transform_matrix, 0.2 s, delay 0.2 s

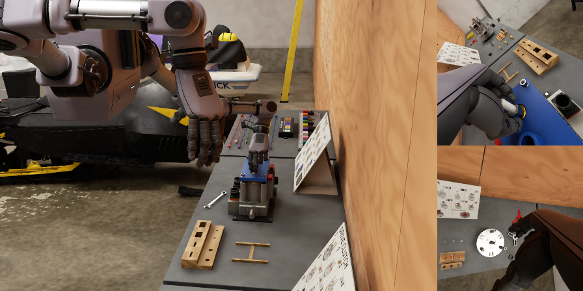R 377 -456 1452, -40 23 -89, 71 -54 -46, 96, tips 15 -12 123, 26 105 124, 5 106 125, -16 106 122, -40 102 103. L 403 524 998, 0 0 -100, 9 100 0, 28, tips 15 -25 124, 22 -69 126, 5 -67 125, -11 -40 63, -27 -38 57. Base. Camera 574 -1330 1753, -16 93 -33, 99 16 -2
right matrix: 0.584 0.708 -0.397 0.377 0.811 -0.538 0.232 -0.456 -0.049 -0.457 -0.888 1.452; gripper: 0.096; thumb: 0.015 -0.012 0.123; index: 0.026 0.105 0.124; middle: 0.005 0.106 0.125; ring: -0.016 0.106 0.122; little: -0.040 0.102 0.103
left matrix: -0.996 0.089 -0.001 0.403 0.089 0.996 -0.001 0.524 0.001 -0.001 -1.000 0.998; gripper: 0.028; thumb: 0.015 -0.025 0.124; index: 0.022 -0.069 0.126; middle: 0.005 -0.067 0.125; ring: -0.011 -0.040 0.063; little: -0.027 -0.038 0.057
base: 0.000 0.000 0.000

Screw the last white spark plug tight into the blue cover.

right matrix: 0.584 0.708 -0.398 0.377 0.811 -0.538 0.232 -0.456 -0.050 -0.457 -0.888 1.452
left matrix: -0.750 -0.662 -0.004 0.401 -0.662 0.750 0.004 0.525 0.000 0.006 -1.000 0.998; gripper: 0.027; thumb: 0.015 -0.026 0.124; index: 0.022 -0.068 0.126; middle: 0.005 -0.068 0.125; ring: -0.011 -0.040 0.065; little: -0.027 -0.038 0.059
